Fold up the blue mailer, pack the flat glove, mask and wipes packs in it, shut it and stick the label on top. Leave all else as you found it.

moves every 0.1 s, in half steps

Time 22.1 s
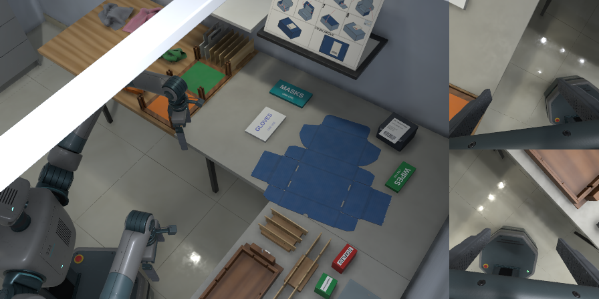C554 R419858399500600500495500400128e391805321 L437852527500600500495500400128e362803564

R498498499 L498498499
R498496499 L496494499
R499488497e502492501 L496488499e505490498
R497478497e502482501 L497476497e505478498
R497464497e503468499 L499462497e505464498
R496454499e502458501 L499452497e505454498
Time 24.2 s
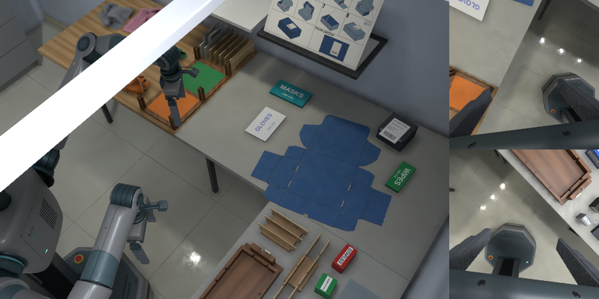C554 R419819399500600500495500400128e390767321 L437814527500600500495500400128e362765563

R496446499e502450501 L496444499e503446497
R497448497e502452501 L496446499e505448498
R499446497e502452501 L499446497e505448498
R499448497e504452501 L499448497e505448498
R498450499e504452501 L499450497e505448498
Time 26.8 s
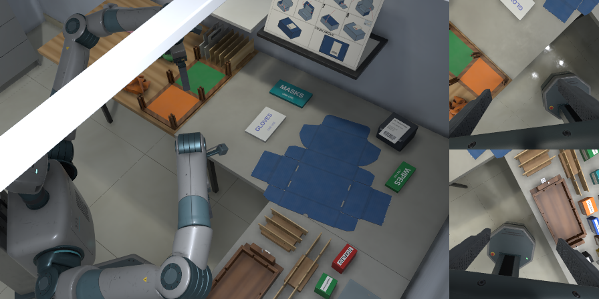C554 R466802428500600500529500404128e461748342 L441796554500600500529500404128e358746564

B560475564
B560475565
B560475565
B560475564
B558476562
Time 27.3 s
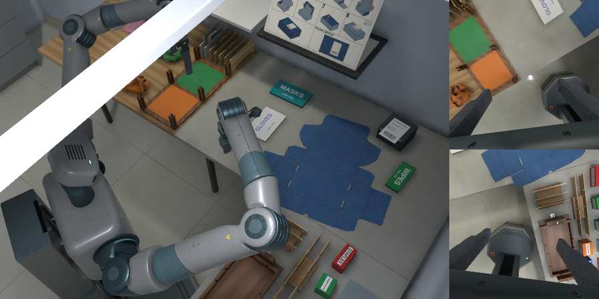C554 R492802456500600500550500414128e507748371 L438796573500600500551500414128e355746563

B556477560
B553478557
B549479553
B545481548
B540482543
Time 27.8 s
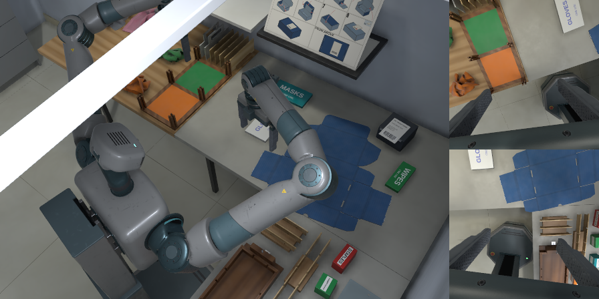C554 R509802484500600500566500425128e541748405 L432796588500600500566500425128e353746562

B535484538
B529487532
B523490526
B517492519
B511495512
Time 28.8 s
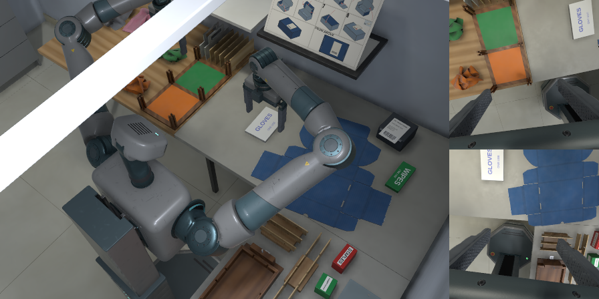C554 R514801499500600500574500432128e557748427 L428796595500600500574500432128e352746561

hold
hold
R495498496501502503500
R487500495502504507500 L498496495
R480504496502508512500
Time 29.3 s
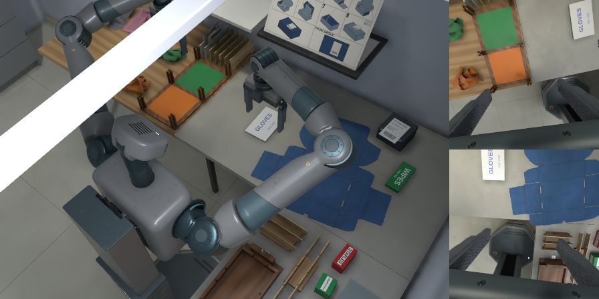C554 R513802500498600500573502431128e557748427 L428796595500600500574500432128e352746561

R474506496500512517500e508512497
R465508497499516523500e509512493
R456506498499522530500e513514490
R447504498499526536500e516520487
R438498499498532542500e518524486
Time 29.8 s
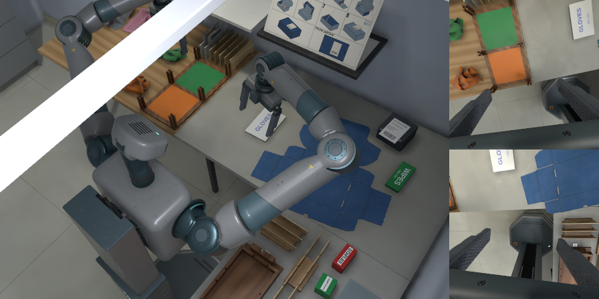C554 R504803500478597502560515421128e559751425 L428796595500600500574500432128e352746561

R433492501496536548500e520528482
R429484504494542554500e523532481
R426476507490546558500e523536479
R428462513484552562500e524538477
R431450518479556569500e525540475
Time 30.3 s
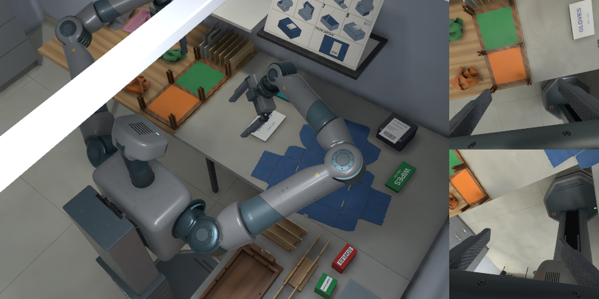C554 R489799502442581509521526406128e564757421 L428796595500600500574500432128e352746561

R440436526473560573500e526542472
R454424536468564580500e526544467
R472414545463568584500e527548465
R494408554454570589500e526550461
R518404563448572594500e525548458
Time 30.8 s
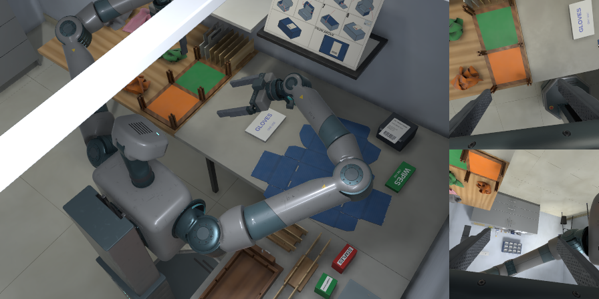C554 R482782512414540531464494407128e569765413 L428796595500600500574500432128e352746561

R548406570442572598500e524550456
R577416578438572602500e523556458
R610432582434570607500e522558455
R639456583430570612500e520554450
R667484579427570615500
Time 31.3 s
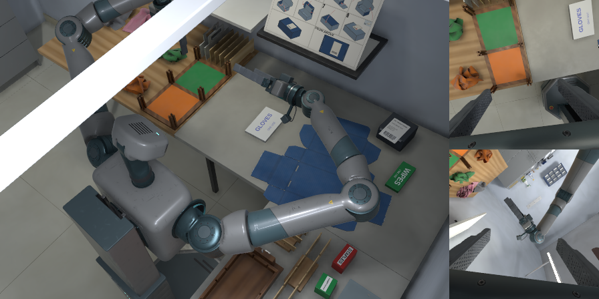C554 R502767530427498568459422453128e573775403 L428796595500600500574500432128e352746561

R688518570425570619500
R702552554424568623500
R708588535426568623500
R707622515426570621500
R699650492430570618500
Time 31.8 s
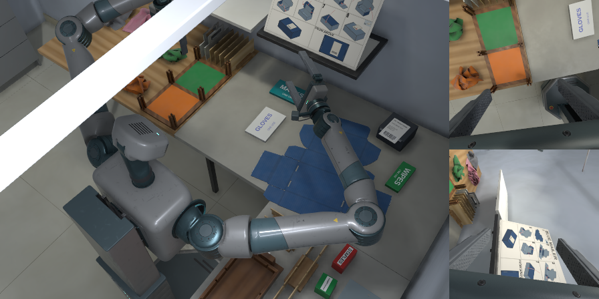C554 R546783539476499597538408508128e576785390 L428796595500600500574500432128e352746561

R686668470433572611500
R669676448437570600500e502538458
R648674429438568585500e500528468
R629664418442566572500e499522474
R609650410444560560500e500520485
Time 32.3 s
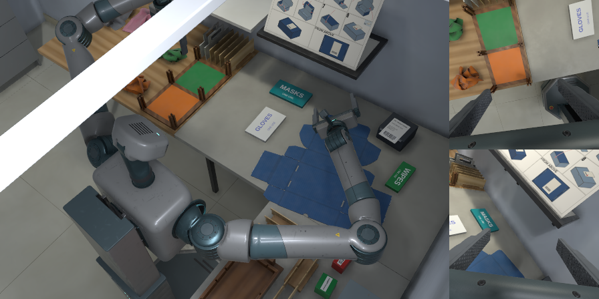C554 R580820526514540591592461504128e576792380 L428796595500600500574500432128e352746561

R594632404446556550500e500518489
R576618399446550543500e500512496
R558604396449544538500e500508500
R541594391449538536500e500508500
R526582390452534535500e500508504
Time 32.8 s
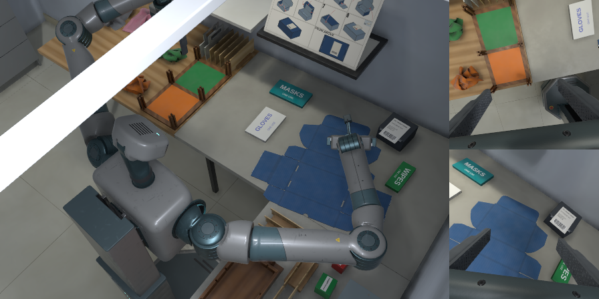C554 R595845504522576562597489479128e576795377 L428796595500600500574500432128e352746561

R512570389453530533500e501512503
R499560392455528532500e502510505
R489550397458524531500e501508503
R485538402460520530500e500506504
R482526409462516526500e500506504
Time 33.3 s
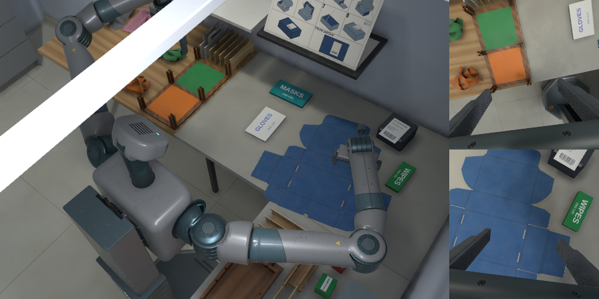C554 R594857481510595531593503462128e575797376 L428796595500600500574500432128e352746561

R483516418465512523500e501506509
R485510428469510518500
R491504436473506515500
R494498444477504510500
R497494454482502508500e499504508
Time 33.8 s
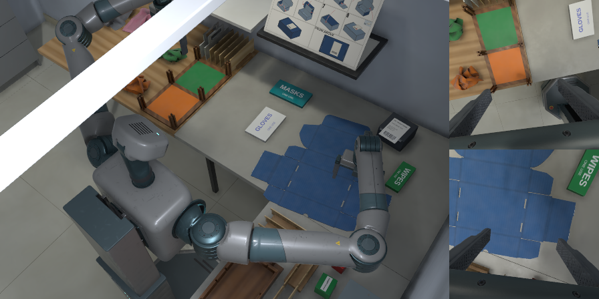C554 R591859467499599511590506456128e576797376 L428796595500600500574500432128e352746561

R498492461484502507500
R500492468487502506500
R501492477490502503500
R500494485493500502500
hold
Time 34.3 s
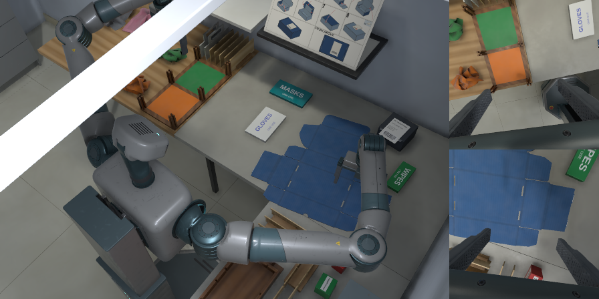C554 R592858461495600503589505455128e576797376 L428796595500600500574500432128e352746561

hold
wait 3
R497496497
hold
hold
hold
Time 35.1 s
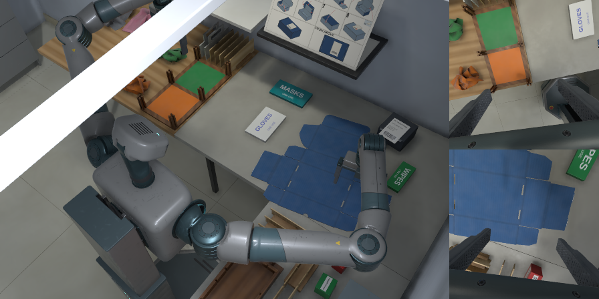C554 R591857461495600502589505455128e576797377 L428796595500600500574500432128e352746561

L503502493
L528516468500498500500
L556534440500496500496
L579546419501494498500e543488506
L586552412499494497495e551486507
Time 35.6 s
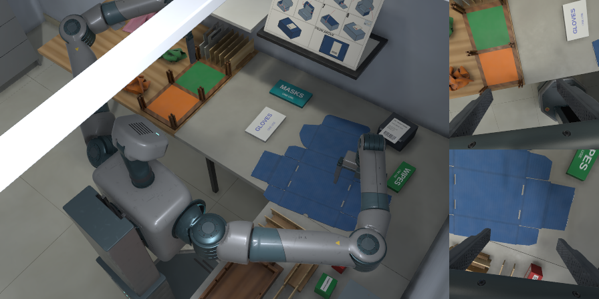C554 R591857461495600502589505455128e576797377 L438802585500600500575500434122e355746562

L585552409499492497500e558484506
L585552409e566486507
L585552411499492497500e573486505
L586552412499494497495e580488506
L585554411497492497500e585488503
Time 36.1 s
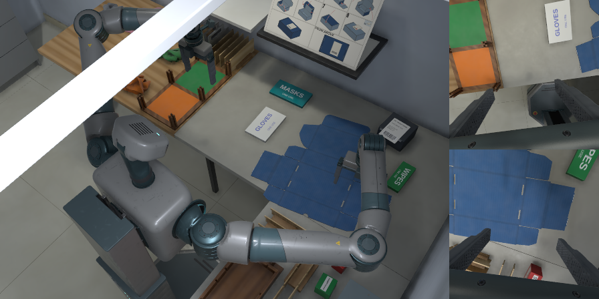C554 R591857461495600502589505455128e576797377 L456814566501600500579500438117e369742562

L585552411497494497500
L585552411497494497500
L585552411499494497496
L585554411499494497500e607494491
L585552411499492497500e612494484
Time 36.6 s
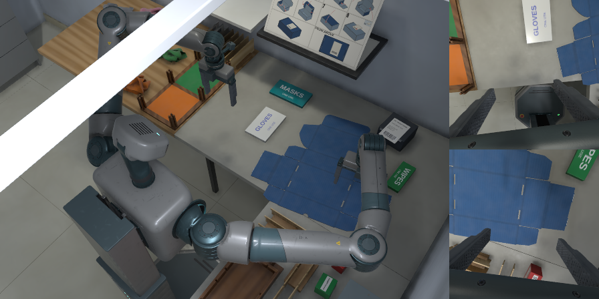C554 R592857461495600502589505455128e576797377 L475826547501600499582498442113e389739561

L585552411499492497500e613498480
L584552413499494497496e614506478
L584552413499494497500e615510474
L584552413499494497500e615514470
L584552413499494497500e615518466
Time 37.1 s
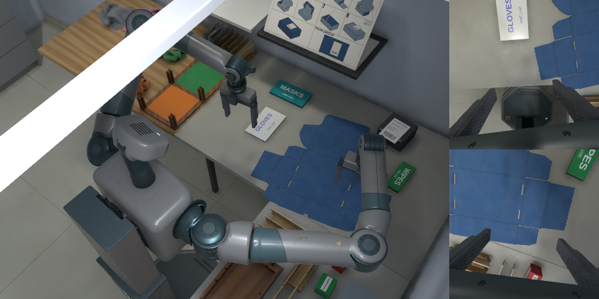C554 R592857461495600502589505455128e576797377 L494837527502600499585498447109e414739555

L584554413499494497495e615522459
L584552413497494497500e613526454
L584552413497492497500
L584552413499492497500
L584552413499492497496
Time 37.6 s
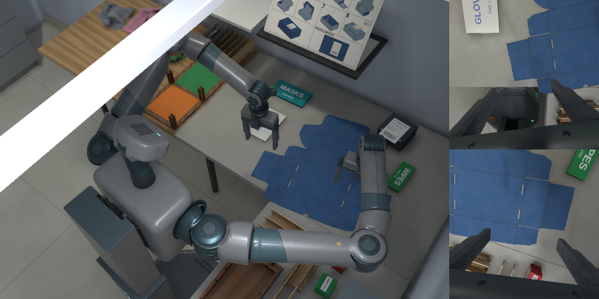C554 R592857461495600502589505455128e576797377 L513849508503600498587497452100e438744544

L582552412499494497500e604540438
L578550417499494497500
L553534441
hold
L505502493
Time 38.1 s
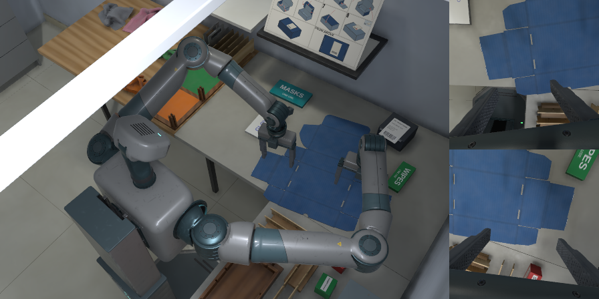C554 R592858461495600502589505455128e576797377 L525857495503600498589496455100e456751533

hold
hold
L498498499
hold
L496496499
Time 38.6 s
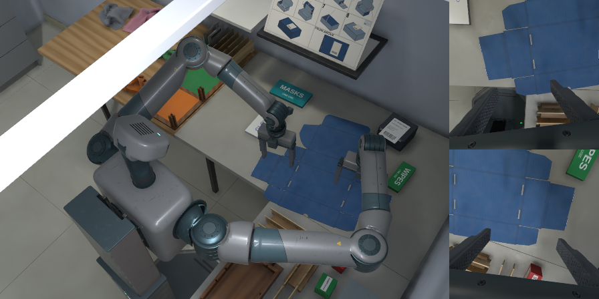C554 R592857461495600502589505455128e576797377 L525857495504600498589495454100e456751533

hold
hold
hold
hold
R498534484500500500483 L489534489501500498491
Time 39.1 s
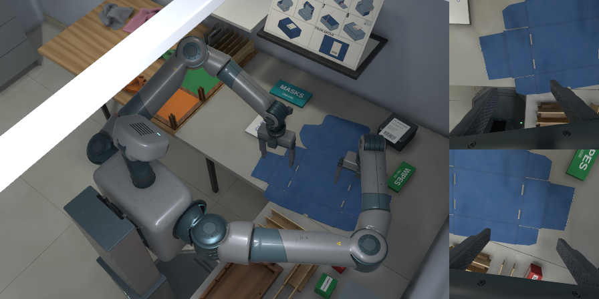C554 R592857461495600502589505455128e576797377 L525857495504600498589495454098e455751533

R498570471500500500466 L483570478501500498483
R499600459 L478600470e535546488
R500606457500500500460 L478606468500500500491e539550483
R500606457501502498460 L478606470e538556485
R498606461501502498460 L477606472500500500496e534578501
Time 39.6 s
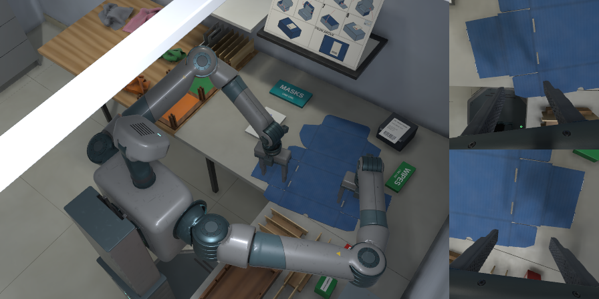C554 R592879452495600502589505454088e574804369 L521879489504600498589495454070e462759530

R496608466501500498471 L482608476e528602515
R494604476 L487606480e525614518
R495582485500500500500 L492582486e515596517
R494552493 L498554493e508570512
R494530500 L501530496e502550512
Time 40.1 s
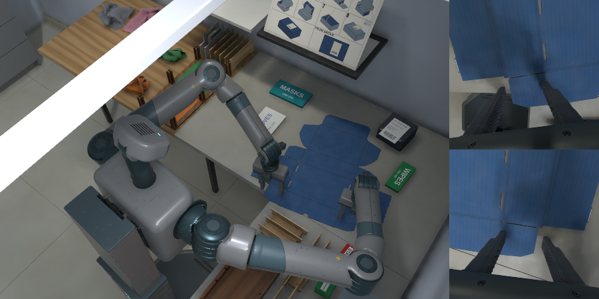C554 R591898448495600502589505454070e573811366 L520897485504600498589495455070e466778533

R493520502 L501522498e500542511
R495514502 L499514497
hold
R496510500
hold
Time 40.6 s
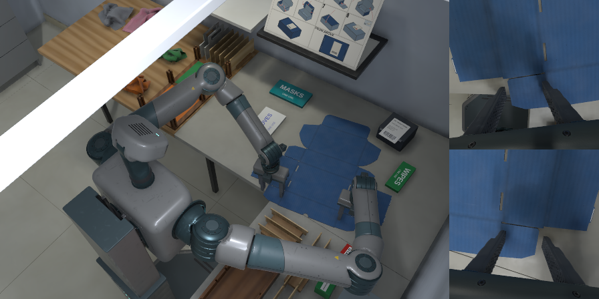C554 R591899449497600502589504454070e573812367 L520899485503600499589496454070e466783534

hold
R490506503 L504506495
R483504504 L509502493
R477500508 L515500489
R476498508 L518498488
R480498507 L514496491
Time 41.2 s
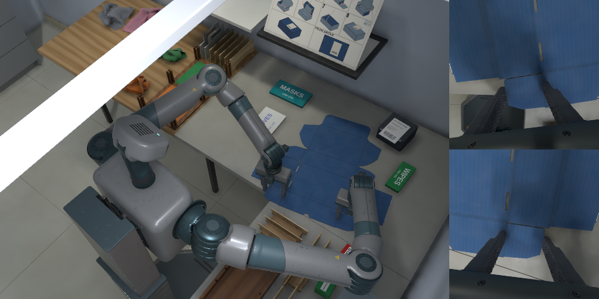C554 R589899449497600502589504454072e573812367 L522899484503600498589497454071e467783533

R485496505
R487488506 L504486495
R483478506 L501476498
R464476514501502503500 L487474512497504497500
R439480523501506503500 L469480529497508497500
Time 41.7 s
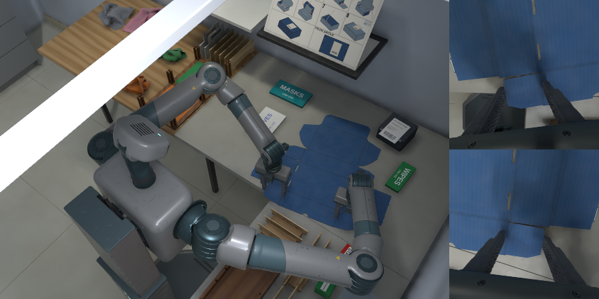C554 R587896450497600502588503453073e573811367 L521896485503600498588497453072e467782534

R423488532503508503500 L453488542497510497500e462482543
R417494536503510503500 L448494546499510497500e459484544
R417498536503510503500 L447496548499510497500e456486545
R420496533502510505500 L451494543499510497500e457490543
R438486525502506505507 L467484528
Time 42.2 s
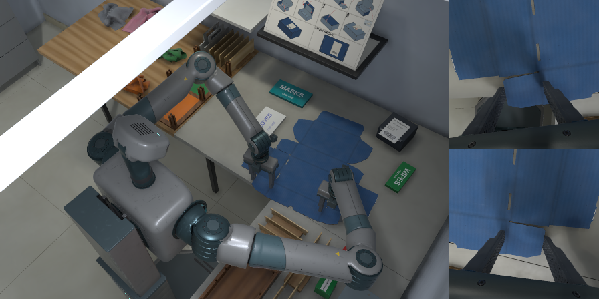C554 R573895456498600502584503447073e573812371 L509895496503600498585497447072e458778543

R458472520 L487472510
R470460516 L509460493
R470454516 L521454485
R462454520 L530452479
R458458524501500503490 L536456475497502497491
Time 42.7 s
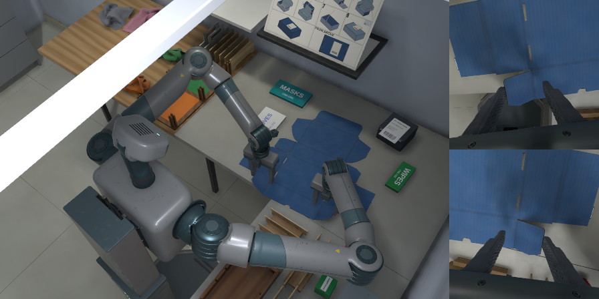C554 R567887459497600502584503446073e574810373 L511887495502600498585497447071e456773544

R453464527 L538464474
R450474530502498505487 L543472472498500495487
R452486528 L543482474498500495500e523498475
R453496527504500506490 L543494472498500495490
R455504527505500509500e501504524 L541502471496500494500
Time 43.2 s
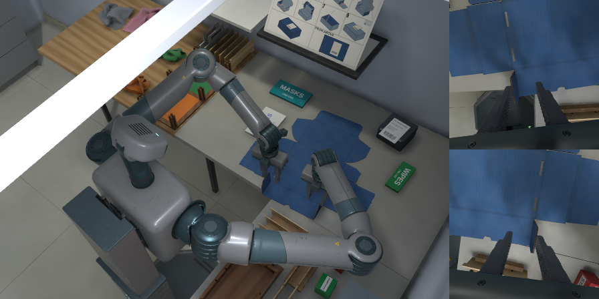C554 R558881465497600502584503446045e575809379 L520880489503600498584496446045e460771538

R457512526506500511491 L537510476493500491491
R463520522513500522500 L531520480487500480500
R469526518520500531493 L524526484480500469493
R480534512524500537500 L514534491476500463500
R484534507524500537500 L510534491476500463500
